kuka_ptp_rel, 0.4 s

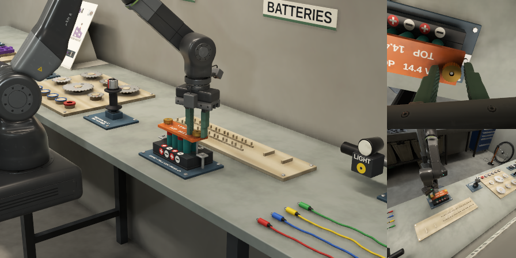R joints 17 38 95 0 47 144, 480 -194 107, -1 0 -100, 33 -94 0, 33. Torso joints 503. Camera -532 -1463 693, 58 74 -34, 79 -62 1

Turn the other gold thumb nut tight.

PTP_REL {A1 -0.24, A2 -0.03, A3 0.14, A4 -0.47, A5 -0.23, A6 -46.83}
